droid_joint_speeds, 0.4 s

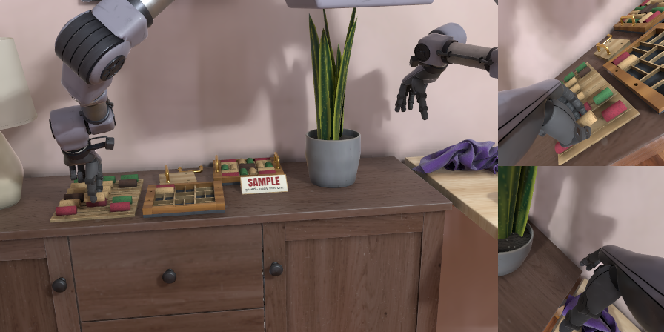R joints -37 28 137 9 -61 23, 301 -328 185, 0 2 -100, 100 0 0, 96, tips 15 -12 123, 26 105 124, 5 106 125, -16 106 122, -40 102 103. L joints -33 52 95 58 -24 -13, 313 523 55, 0 0 -100, -98 19 0, 17, tips 15 -29 124, 22 -62 125, 5 -61 126, -11 -40 61, -27 -37 55. Torso joints 599. Base. Camera -1003 505 499, 92 -26 -29, -28 -96 -3

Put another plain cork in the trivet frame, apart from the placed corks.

[0.00, 0.00, 0.00, 0.00, 0.00, 0.00, 0.00, 0.000, 0.000, 0.000, 0.000, 0.000, 0.000, 0.000, 0.000, 0.000, 0.000, 0.000, 0.000, 0.000, 0.000, 0.000, -0.25, -0.10, 0.57, -0.66, -0.15, 0.73, 0.97, 0.000, 0.000, 0.000, 0.000, 0.000, 0.000, 0.000, 0.000, 0.000, 0.000, -0.001, -0.008, 0.000, -0.001, -0.005, 0.000, 0.000, 0.000, 0.000]
